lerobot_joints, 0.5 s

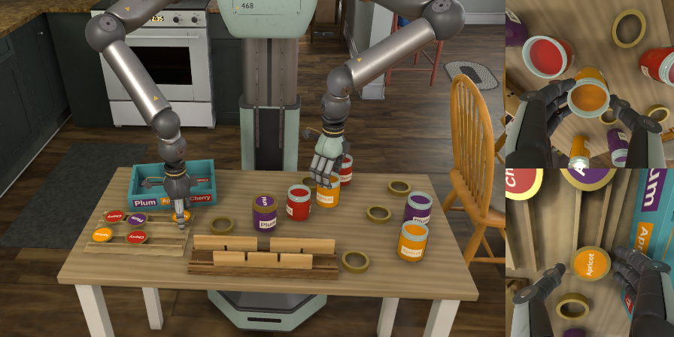R joints 76 33 -123 86 -49 -8 -50, 473 -233 833, -3 -1 -100, -97 -23 3, 73, tips 0 -47 145, 23 45 147, 0 44 147, -23 45 147. L joints 82 41 -119 115 -61 -19 124, 391 199 928, -1 0 -100, -80 60 1, 57, tips 0 36 145, 23 -29 146, 0 -38 147, -23 -32 146. Torso joints 912. Base. Camera 1536 79 1703, -83 -8 -55, -8 100 -2
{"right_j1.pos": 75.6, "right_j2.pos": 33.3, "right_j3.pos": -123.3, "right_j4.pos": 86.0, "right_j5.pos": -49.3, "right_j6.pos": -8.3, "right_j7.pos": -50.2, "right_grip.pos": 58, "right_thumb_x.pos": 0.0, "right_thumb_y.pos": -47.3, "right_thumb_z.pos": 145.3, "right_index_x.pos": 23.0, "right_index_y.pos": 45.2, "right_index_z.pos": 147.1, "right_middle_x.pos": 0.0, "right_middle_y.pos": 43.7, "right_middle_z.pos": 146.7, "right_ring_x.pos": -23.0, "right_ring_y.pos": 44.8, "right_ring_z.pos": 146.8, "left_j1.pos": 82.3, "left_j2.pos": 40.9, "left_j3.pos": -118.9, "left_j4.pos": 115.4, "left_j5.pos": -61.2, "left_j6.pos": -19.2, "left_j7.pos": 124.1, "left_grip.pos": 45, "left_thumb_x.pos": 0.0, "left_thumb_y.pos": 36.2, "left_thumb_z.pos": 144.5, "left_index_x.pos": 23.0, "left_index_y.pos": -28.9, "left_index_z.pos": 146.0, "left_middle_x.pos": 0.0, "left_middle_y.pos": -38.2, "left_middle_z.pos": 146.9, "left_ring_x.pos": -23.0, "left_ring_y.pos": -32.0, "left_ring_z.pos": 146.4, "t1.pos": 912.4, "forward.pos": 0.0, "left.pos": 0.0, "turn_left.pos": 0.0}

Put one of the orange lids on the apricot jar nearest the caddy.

{"right_j1.pos": 74.0, "right_j2.pos": 33.6, "right_j3.pos": -121.6, "right_j4.pos": 85.1, "right_j5.pos": -49.9, "right_j6.pos": -9.1, "right_j7.pos": -51.4, "right_grip.pos": 46, "right_thumb_x.pos": 0.0, "right_thumb_y.pos": -40.6, "right_thumb_z.pos": 145.4, "right_index_x.pos": 23.0, "right_index_y.pos": 37.3, "right_index_z.pos": 147.1, "right_middle_x.pos": 0.0, "right_middle_y.pos": 35.5, "right_middle_z.pos": 146.8, "right_ring_x.pos": -23.0, "right_ring_y.pos": 36.0, "right_ring_z.pos": 146.9, "left_j1.pos": 79.5, "left_j2.pos": 30.4, "left_j3.pos": -122.3, "left_j4.pos": 129.3, "left_j5.pos": -65.1, "left_j6.pos": -30.2, "left_j7.pos": 122.1, "left_grip.pos": 33, "left_thumb_x.pos": 0.0, "left_thumb_y.pos": -0.1, "left_thumb_z.pos": 131.7, "left_index_x.pos": 23.0, "left_index_y.pos": -11.7, "left_index_z.pos": 141.3, "left_middle_x.pos": 0.0, "left_middle_y.pos": -12.4, "left_middle_z.pos": 140.9, "left_ring_x.pos": -23.0, "left_ring_y.pos": -11.4, "left_ring_z.pos": 141.5, "t1.pos": 911.2, "forward.pos": -0.1, "left.pos": -0.1, "turn_left.pos": 0.0}
